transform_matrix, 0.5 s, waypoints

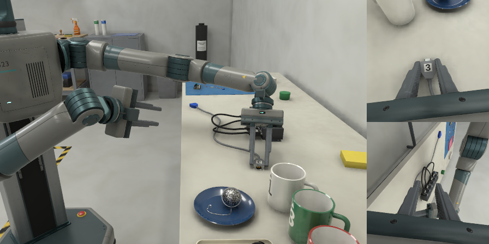R 606 194 164, -17 91 -38, -7 37 93, 34. L 847 401 18, 33 -52 -79, -84 -54 1, 33. Camera 1267 -336 484, -66 65 -37, 71 71 -2
right matrix: -0.983 -0.070 -0.167 0.606 -0.181 0.373 0.910 0.194 -0.002 0.925 -0.380 0.164; gripper: 0.034
left matrix: 0.432 -0.839 0.331 0.847 -0.657 -0.544 -0.521 0.401 0.618 0.007 -0.786 0.018; gripper: 0.033

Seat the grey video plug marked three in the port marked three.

right matrix: -0.996 -0.037 -0.081 0.674 -0.089 0.379 0.921 0.228 -0.003 0.924 -0.381 0.140
left matrix: 0.253 -0.932 0.259 0.801 -0.645 -0.362 -0.673 0.385 0.721 0.003 -0.693 0.070; gripper: 0.023
